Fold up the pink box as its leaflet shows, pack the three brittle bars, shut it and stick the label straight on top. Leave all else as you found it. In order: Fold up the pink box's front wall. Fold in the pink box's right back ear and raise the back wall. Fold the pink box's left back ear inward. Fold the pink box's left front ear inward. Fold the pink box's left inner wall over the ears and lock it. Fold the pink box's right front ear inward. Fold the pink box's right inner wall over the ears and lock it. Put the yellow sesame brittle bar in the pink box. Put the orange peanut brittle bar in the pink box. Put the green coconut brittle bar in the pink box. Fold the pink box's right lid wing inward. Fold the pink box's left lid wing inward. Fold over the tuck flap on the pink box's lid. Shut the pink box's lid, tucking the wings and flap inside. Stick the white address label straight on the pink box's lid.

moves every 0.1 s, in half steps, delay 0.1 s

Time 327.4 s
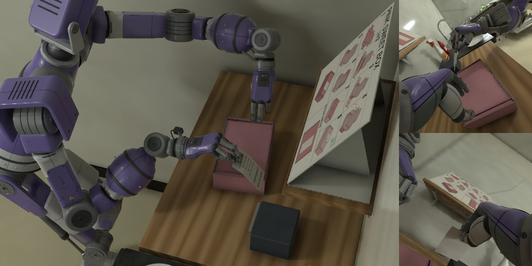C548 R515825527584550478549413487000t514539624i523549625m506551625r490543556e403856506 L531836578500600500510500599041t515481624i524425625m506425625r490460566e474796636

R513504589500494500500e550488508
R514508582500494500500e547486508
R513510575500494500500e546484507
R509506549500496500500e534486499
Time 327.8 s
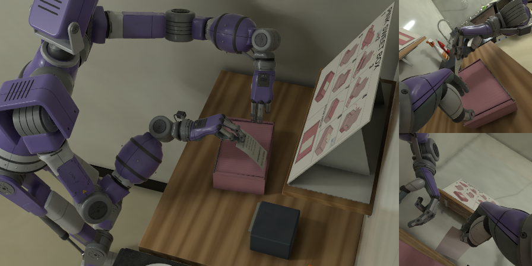C548 R517826546585550482549413490000t514539624i523549625m506551625r490543556e413854510 L531836578500600500510500599041t515481624i524425625m506425625r490460566e474797636

R505504524e521490495
Re508496494
hold
R500500500500498500500
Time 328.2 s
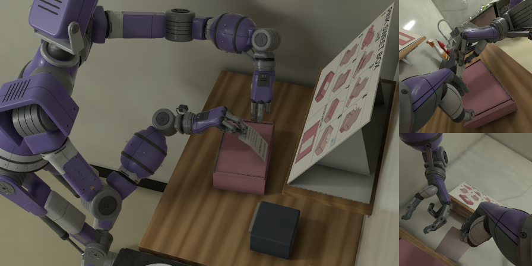C548 R519827553585550483549413490000t514539624i523549625m506551625r490543556e418852510 L531836578500600500510500599041t515481624i524425625m506425625r490460566e474796636

hold
hold
R500506500513506498500
R500512500523512496500
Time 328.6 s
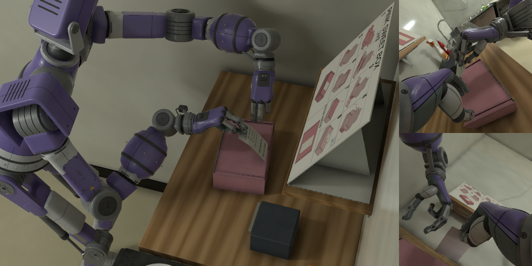C548 R519827553585550484549413490000t514539624i523549625m506551625r490543556e418852511 L531836578500600500510500599041t515481624i524425625m506425625r490460566e474796636

R500512500517510497500
R501508499
R501504499
R500502500
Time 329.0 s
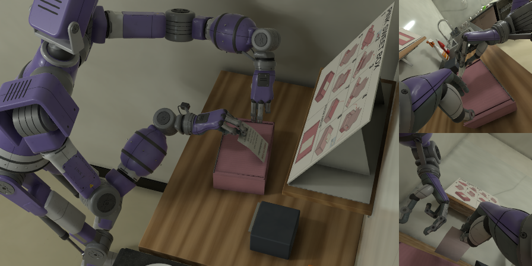C548 R519829553585550484546414479000t514539624i523549625m506551625r490543556e416853514 L531836578500600500510500599041t515481624i524425625m506425625r490460566e474796636

hold
hold
R497498500500498500500t501512496i499495498
R494500500500496500500
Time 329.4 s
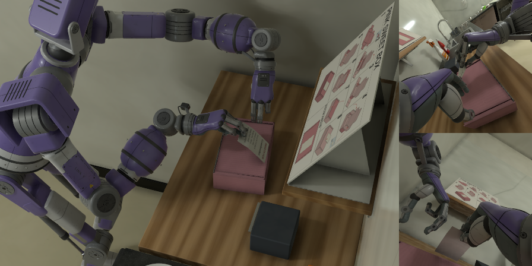C548 R519829553585550484546414479000t514539624i523549625m506551625r490543556e416853514 L531836578500600500510500599041t515481624i524425625m506425625r490460566e474796636

R494506500500496500500
R499512501
R500514500
R500516500
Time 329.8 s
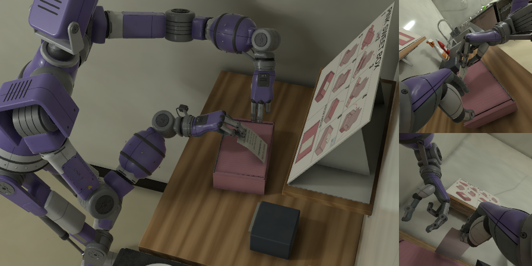C548 R518831553586550486547414480000t514539624i523548625m506551625r490543556e415854513 L531836578500600500510500599041t515481624i524425625m506425625r490460566e474796636

R490520502t501513495i500497499
R480526504
R473530505
R475532504e478506491
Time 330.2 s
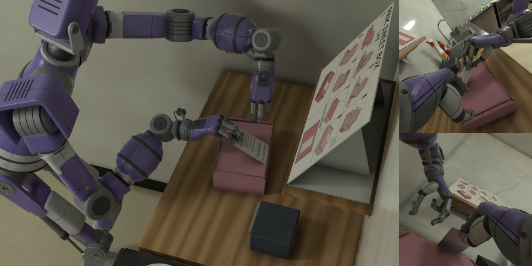C548 R515836553586550486547414480000t514539624i524549625m506551625r490543556e412855513 L531836578500600500510500599041t515481624i524425625m506425625r490460566e474796636

R477536504
R480540504 L500502494
R485536505 L503510462
R489530503 L503520426
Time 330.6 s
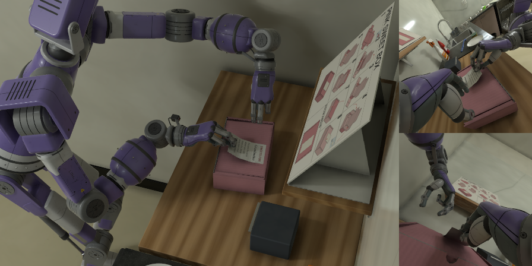C548 R511843554586550486547414480000t514539624i524549625m506551625r490543556e407856511 L532836577500600500510500599041t515481624i524425625m506425625r490460566e474797635

R496518499 L502524407
L502526407
L497536415
L491546424
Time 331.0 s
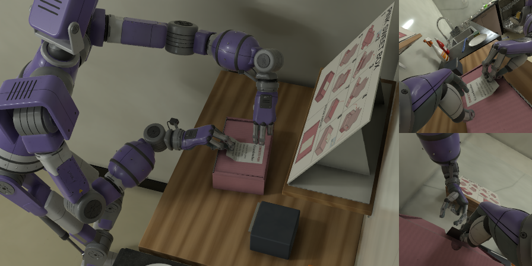C548 R510846554586550486547414480000t514539624i524549625m506551625r490543556e406856511 L532843556499600500510500599041t515481624i524425625m506425625r490460566e475797617

L493538455
L498524485
L500516500
R499500501 L500516503
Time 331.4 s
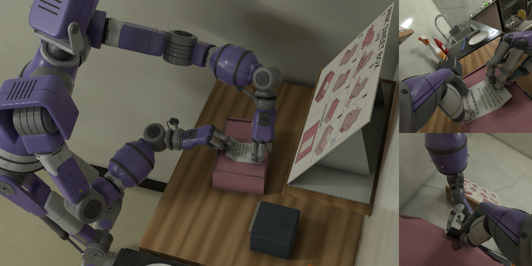C548 R510846554586550486547414480000t514539624i524549625m506551625r490543556e406856511 L531848550500600499510501599041t515481624i524425625m507426625r490460566e474799611

L501518501t500500501
L500520503m500499501
L500522503
Lm499498502
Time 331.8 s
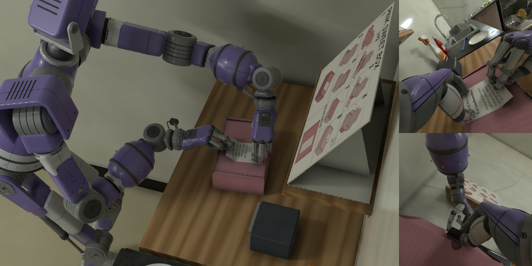C548 R510846554586550486547414480000t514539624i524549625m506551625r490543556e406856511 L531848550501600500510500599041t516482624i524425625m507426625r490460566e474799611

Lt499500500
Lm499497501
Rt502510496i499498499m500496497 Lt499499500
R501496501t501503499i500499500m500498499 L502528504501500501500m500496502
R501494501t500499500i500501500m500501500 L502532504m500496502
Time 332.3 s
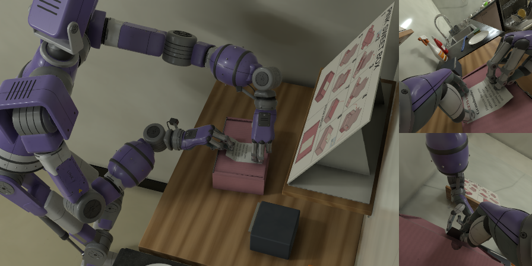C548 R510846554586550486547414480000t514539624i524549625m506551625r490543556e406856511 L531848550501600500511500599041t515482624i524425625m506426625r490460566e474799611

R499492501t500499500i500502501 Lm500495502
R499492501t500499500i500503501m500503501 Lt499498501i500500501
R497492500t500500499i501505501m500503500
R496490502t501497499i500509501m500507500r500499502 Lt498497501m500494503
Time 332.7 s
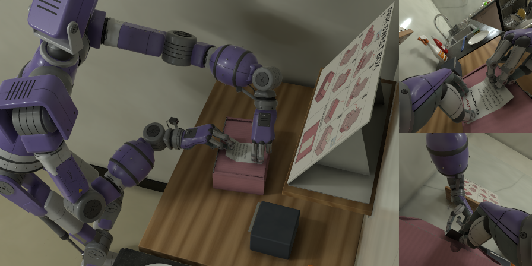C548 R510845554586550486547414480002t514534625i523549625m506553625r490543556e406856511 L531848549501600500511500599041t516483625i524425625m506427625r490460566e474799610

R489490503t501492499i501516501m500512500r500499505 Lm500494502
R482490505t501490498i501518500m500512500r500499505 Lm500493502
R473490508t501493498i500510498r500499506 L500534506t498497499i500499500
R466490510t501496498i500506499r500499505 Lt497497499m500493502
